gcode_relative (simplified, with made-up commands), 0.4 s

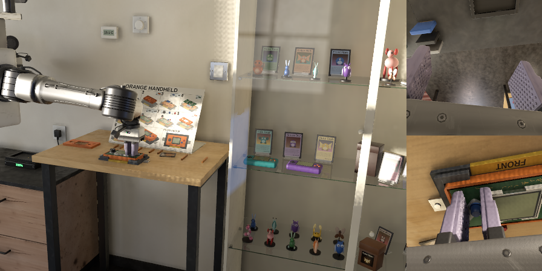R 405 -391 41, 0 0 -100, -31 95 0, 17. L 412 443 262, 0 0 -100, 0 -100 0, 94. Base. Camera -739 -1544 527, 79 56 -25, 58 -81 3

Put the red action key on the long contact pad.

T1 G91 G1 X7.1 Y4.8 Z15.8 A0.0 B0.0 C0.0 S24.1
